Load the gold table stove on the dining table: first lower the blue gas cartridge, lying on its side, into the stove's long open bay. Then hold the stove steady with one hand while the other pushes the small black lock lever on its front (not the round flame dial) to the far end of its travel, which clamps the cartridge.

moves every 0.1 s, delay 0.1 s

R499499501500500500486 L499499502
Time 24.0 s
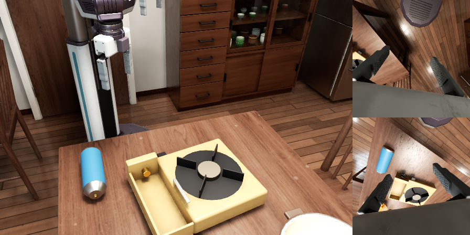C535 R457606450500600500546500589104e403505456 L479579539500600500546500589104e507485592

R497498496500503500500
R494497487501507501500
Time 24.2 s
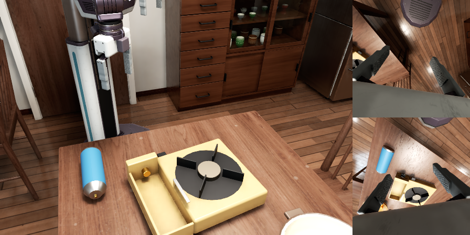C535 R457606449500600500546500589102e403505457 L479579539500600500546500589104e507485592

R490496475503512503500 L500500501
R485494464505517504500
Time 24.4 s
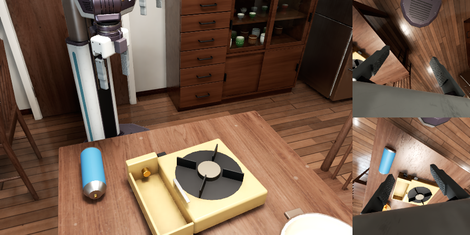C535 R455605444498600502554499584090e403506456 L479579539500600500546500589104e507485592

R483493456506521505500
R482493454505522505500
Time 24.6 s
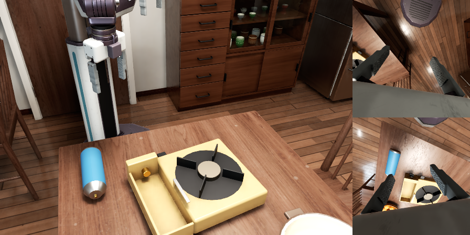C535 R452604435496600508566497575090e404507456 L479579539500600500546500589104e507485592

R482493453505522505500
R482492453505522505500
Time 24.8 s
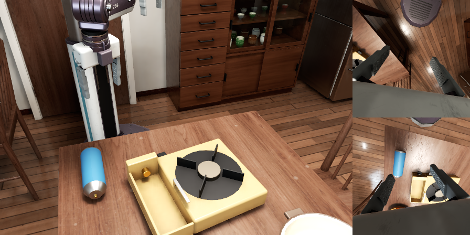C535 R449603427494599511574497567090e406507455 L479579539500600500546500589104e507485592

R482492454505523506500 L499499502
R482493456505523506500
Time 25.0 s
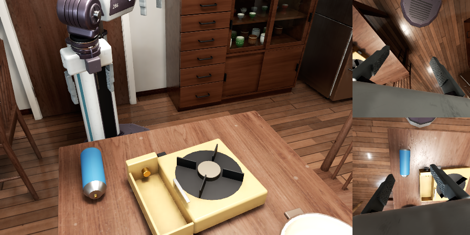C535 R444601415493598518587497550090e417511454 L479579539500600500546500589104e507485592

R486494463504519505500
R491495472502514503500
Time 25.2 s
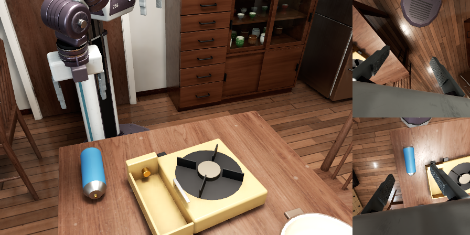C535 R441600406492597523593499536090e429517453 L479579539500600500546500589104e507485592

R495496485501508502500e521523497
hold
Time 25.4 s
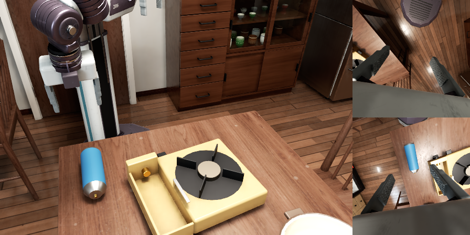C535 R440600403492597525595500531090e432520452 L479579539500600500546500589104e507485592

R498498502
hold
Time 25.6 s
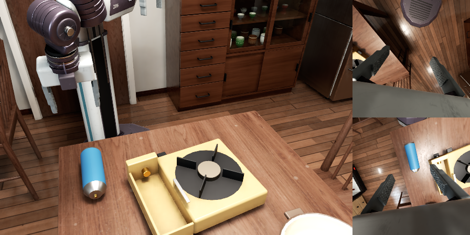C535 R440600402492596525595500530090e434522452 L479579539500600500546500589104e507485592

hold
hold
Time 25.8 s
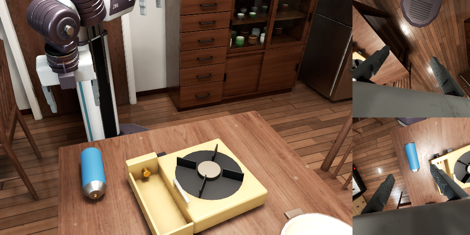C535 R440599402492597525595500530090e434522452 L479579539500600500546500589104e507485592

hold
R499499503
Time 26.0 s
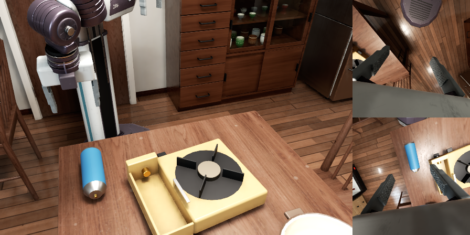C535 R440600402492597525595500530090e434522452 L479579539500600500546500589104e507485592

R498498504
hold
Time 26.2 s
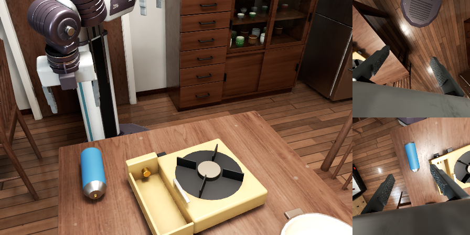C535 R440600402492597525595500530090e434522452 L479579539500600500546500589104e507485592

hold
hold
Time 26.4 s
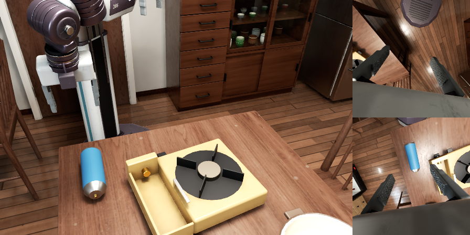C535 R440599402492597525595500530090e433521452 L479579539500600500546500589104e507485592

hold
R499502502e502507499 L500503502e500504498
R499507503e502512499 L499508502e500509498
R499513503e502518499 L499514502e500516498
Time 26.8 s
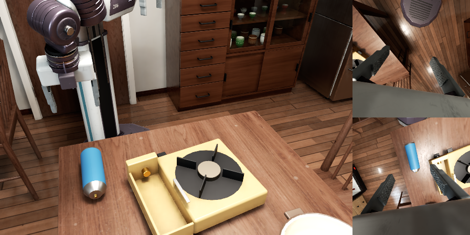C535 R440600402492597525595500530090e433523452 L479580539500600500546500589104e507486592

R500519502e502523500 L499519501e500520498
R500523502e502526499 L500523501e501524497
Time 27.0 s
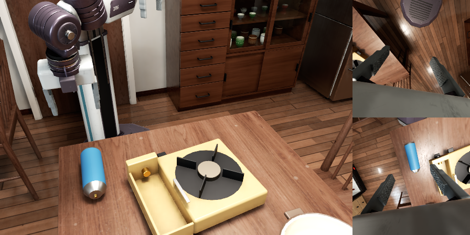C535 R440604403492597525595500530090e433527452 L479583539500600500546500589104e507490592

R499526502e501528498 L500526501e501525496
R499525502e501527498 L500525502e501525497
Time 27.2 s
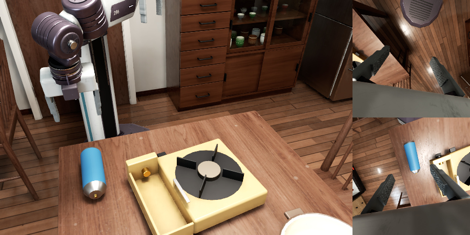C535 R440609403492597525595500530090e433532452 L479588539500600500546500589104e508495591

R499522502e502526499 L499523502e500524498
R499520502e502526500 L499521502e500523499
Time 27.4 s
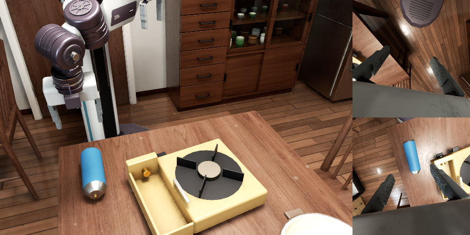C535 R440615402492597525595500530090e433536452 L479594539500600500546500589104e508500591

R499520502e502526499 L499521502e500523499
R499521502e502526499 L500522502e500523498
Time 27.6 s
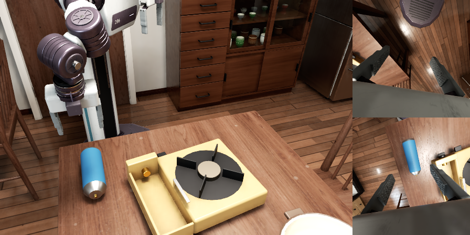C535 R440619402492597525595500530090e433541452 L479598539500600500546500589104e508505591

R500520502e502525499 L500520501e500522498
R500521502e502525499 L500521501e500522498
